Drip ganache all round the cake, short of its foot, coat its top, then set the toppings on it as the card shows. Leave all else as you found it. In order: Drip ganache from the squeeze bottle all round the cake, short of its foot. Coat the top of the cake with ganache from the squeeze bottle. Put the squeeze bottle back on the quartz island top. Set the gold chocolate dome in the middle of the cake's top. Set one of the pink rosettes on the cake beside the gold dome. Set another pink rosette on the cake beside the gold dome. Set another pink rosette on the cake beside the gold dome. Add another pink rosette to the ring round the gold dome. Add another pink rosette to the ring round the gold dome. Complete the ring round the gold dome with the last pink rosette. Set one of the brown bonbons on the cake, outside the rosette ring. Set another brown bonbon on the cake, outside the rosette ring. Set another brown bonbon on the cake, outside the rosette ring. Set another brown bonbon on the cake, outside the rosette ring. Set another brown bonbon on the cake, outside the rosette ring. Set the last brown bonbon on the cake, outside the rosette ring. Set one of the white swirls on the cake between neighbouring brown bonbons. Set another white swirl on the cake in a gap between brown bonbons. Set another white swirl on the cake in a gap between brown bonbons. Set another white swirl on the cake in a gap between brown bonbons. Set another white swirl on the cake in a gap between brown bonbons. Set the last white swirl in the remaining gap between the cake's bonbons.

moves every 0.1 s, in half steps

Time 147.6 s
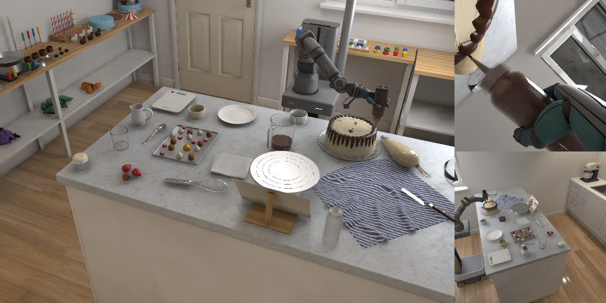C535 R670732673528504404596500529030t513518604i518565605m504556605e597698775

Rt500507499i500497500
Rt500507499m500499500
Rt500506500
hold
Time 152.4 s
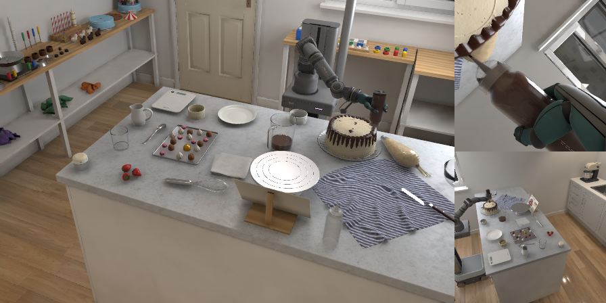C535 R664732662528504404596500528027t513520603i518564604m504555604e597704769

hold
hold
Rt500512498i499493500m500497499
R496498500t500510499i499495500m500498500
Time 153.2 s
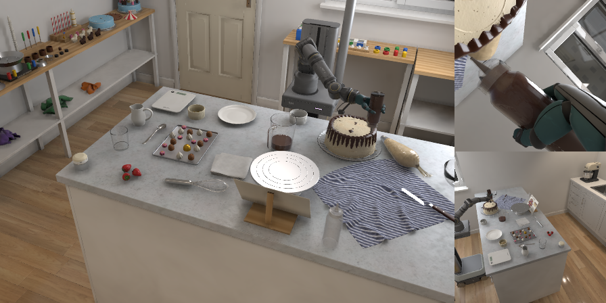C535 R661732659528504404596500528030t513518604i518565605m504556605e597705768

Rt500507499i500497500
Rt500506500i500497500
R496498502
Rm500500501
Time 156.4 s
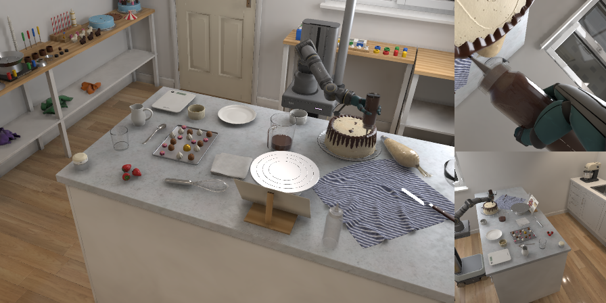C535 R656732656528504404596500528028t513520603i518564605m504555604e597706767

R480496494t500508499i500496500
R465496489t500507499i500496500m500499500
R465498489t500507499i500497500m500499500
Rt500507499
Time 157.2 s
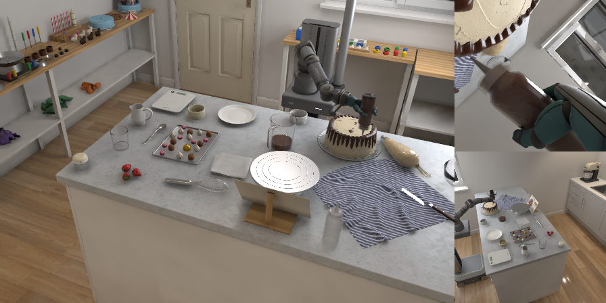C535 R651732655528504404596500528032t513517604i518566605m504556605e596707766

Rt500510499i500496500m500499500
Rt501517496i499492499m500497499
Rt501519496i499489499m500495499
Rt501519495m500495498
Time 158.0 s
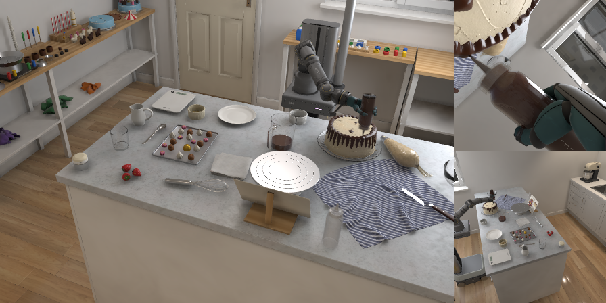C535 R651732655528504404596500528027t513520603i517564604m503555604e596707766

R495498502t500509499i500494500m500499500
R479498498t500508499i500496500
R463498497t500507499i500497500m500499500
R463498497t500507499m500499500
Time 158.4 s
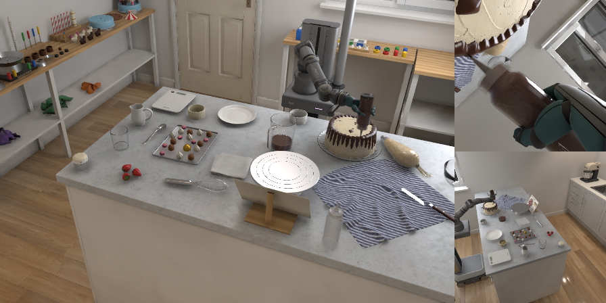C535 R648732654528504404596500528030t513518604i518565604m503556604e595708766

Rt500506499i500497500
hold
Rt500506500
Ri499497500m501500500
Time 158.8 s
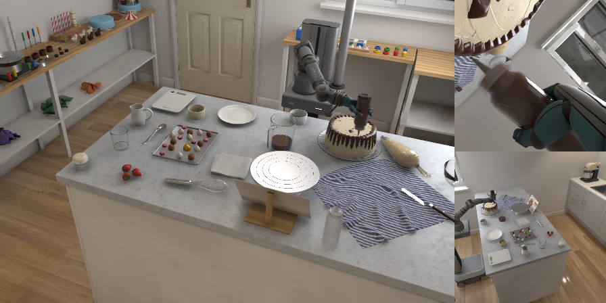C535 R646732654528504404596500529031t513517604i518565605m503556605e594708766

hold
Rt500509499i499496500m500499500
Rt500516496i500492499m500496499
R498496501t501519496i500489499
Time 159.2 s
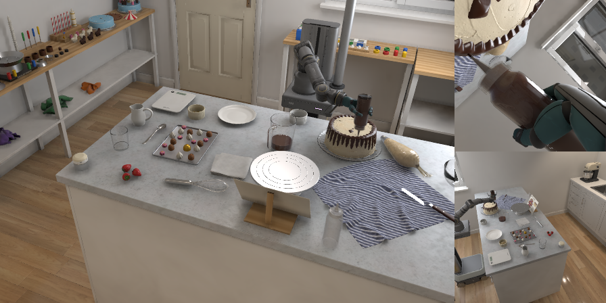C535 R646732654528504404596500528029t513519604i518565604m504556605e594708766

Rt501518496m500495499
Rm500495498
hold
hold
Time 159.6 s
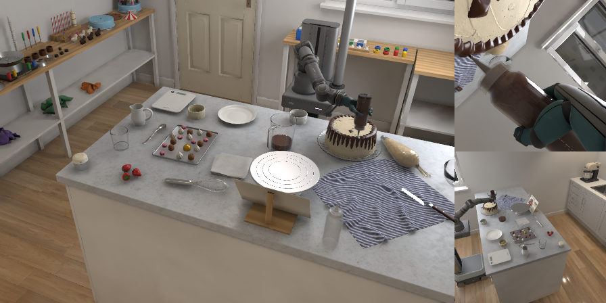C535 R646732654528504404596500528027t513520604i518564604m504555604e595708766

Rt500512498i499493500m500498500
R495498502t500510499i499495500m500499500
R477498503t500508499i499496500
R463498506t500507499i500496500m500499500
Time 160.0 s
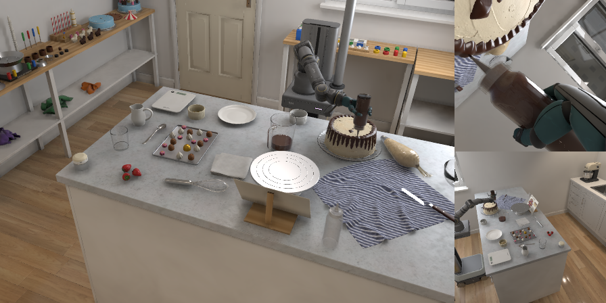C535 R645732654528504404596500528030t513518604i517565605m504556605e594708766

R463498506i500497500m500499500
Rt500507499
Rt500507499
Rt500506499i500497500m500500499
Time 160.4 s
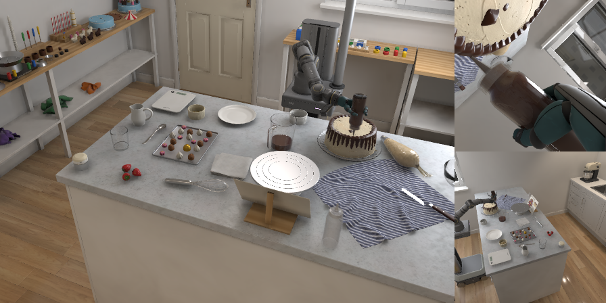C535 R641732655528504404596500528031t513517604i518566605m504556605e593707767

hold
hold
Rt500508499i499496500m500499500
R500496500t501515497i499491499m500496499
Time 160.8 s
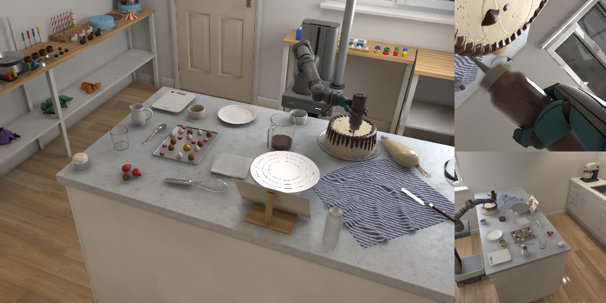C535 R641732655528504404596500528031t513518604i518566605m504557604e593707767

Rt501518496i499489499m500495499
hold
hold
Rt500514497i500492499m500497499
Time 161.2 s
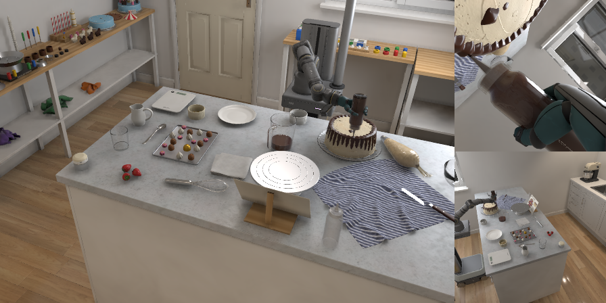C535 R641732654528504404596500528027t513520603i517564604m504555604e593707767

R497498503t500511499i500494500m500498500
R495496509t500509499i500496500m500499500
R491492515t500508499i500497500
R493492514t500508499i500497500m500499500e488492512
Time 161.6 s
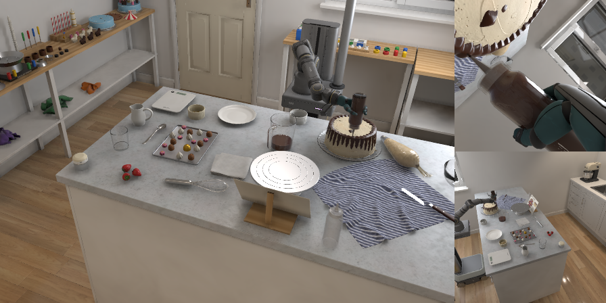C535 R640731656528504404596500528030t513518604i518565605m504556605e593707768

Rt500507499
Ri499497500m500499500
Rt500506500
Rm500499500
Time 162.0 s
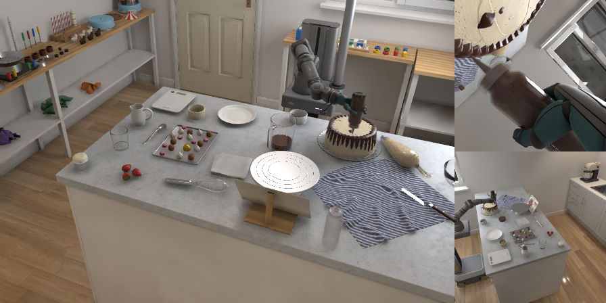C535 R640731656528504404596500528031t513517604i517566605m504556605e591706769

Ri500497500
R495498502t500511498i500495500
R479498512t501522494i500488498m500495498
R460498522t503533488i499480496m500490496
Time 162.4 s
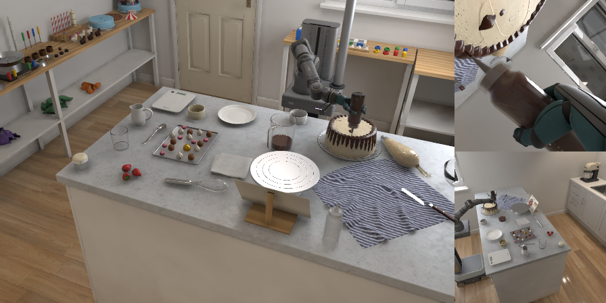C535 R639731657528504404596500528028t513520603i518564604m504556605e591706769

R446496531t503532488i499479495
R442496537t503529489
R444498542t502528490i500483496
R449498549i500484497m500492497
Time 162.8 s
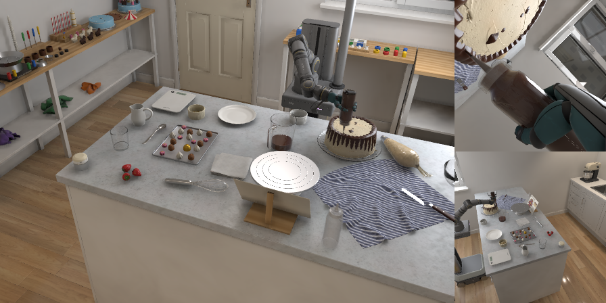C535 R630731662528504404596500528023t513522603i518561603m504554604e588703774

R456498554
R462498556
R467498559
R470498560
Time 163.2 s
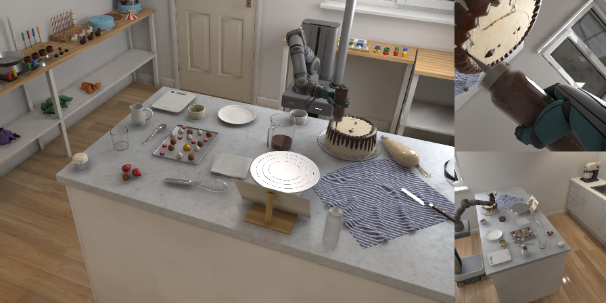C535 R625731671528504404596500528023t513522603i518561603m504554604e586698780

R477498561
R485498564
R494498564
R502498563
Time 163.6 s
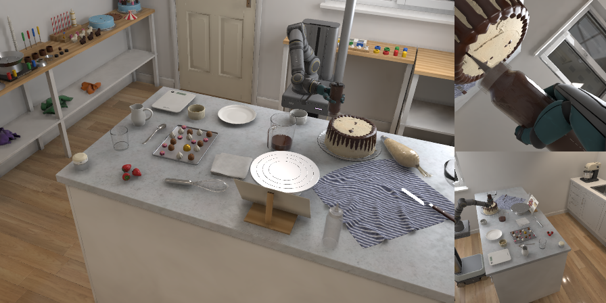C535 R622731681528504404596500528023t513522603i518561603m504554604e587692788

R510498561
R517498558
R521500556
R524500555
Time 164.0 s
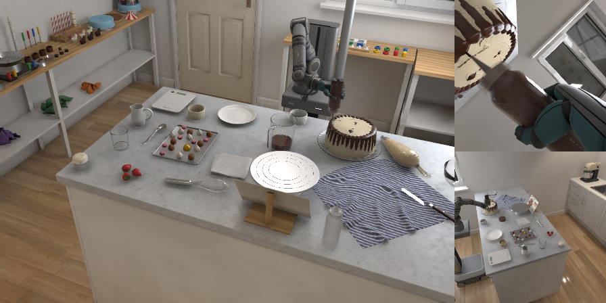C535 R625731690528504404596500528023t513522603i518561603m504554604e591687795

R527500551
R535498548
R538498542
R541498539
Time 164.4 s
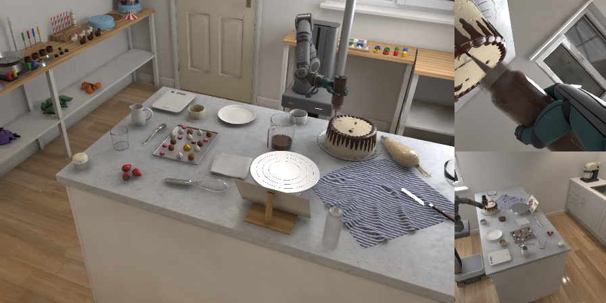C535 R630731698528504404596500528023t513522603i518561603m504554604e597684800

R543498533
R547498527
R549498522
R551500517
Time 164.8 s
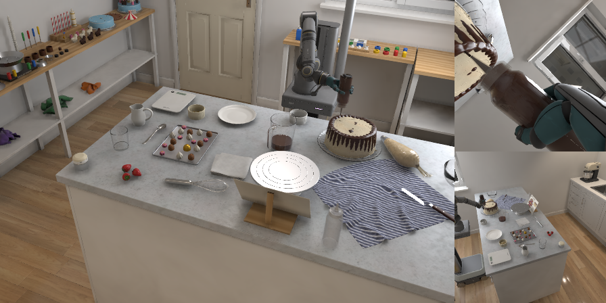C535 R638731702528504404596500528023t513522603i518561603m504554604e603682803

R551500510
R551498506
R549498498
R549498491
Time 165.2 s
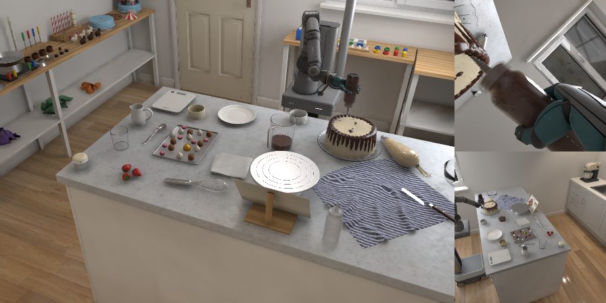C535 R646731703528504404596500528023t513522603i518561603m504554604e606681804

R549498487
R543500483
R532498488
R516498493
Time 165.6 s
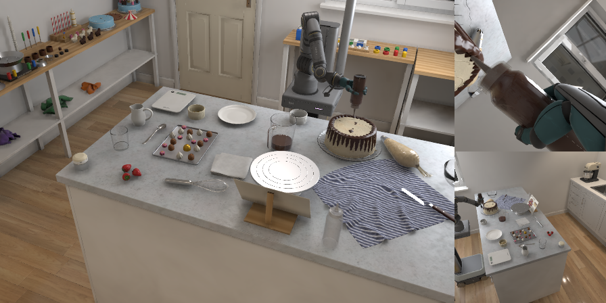C535 R653731700528504404596500528023t513522603i518561603m504554604e605682802

hold
hold
hold
R505498496t502526491i499486498m500494498
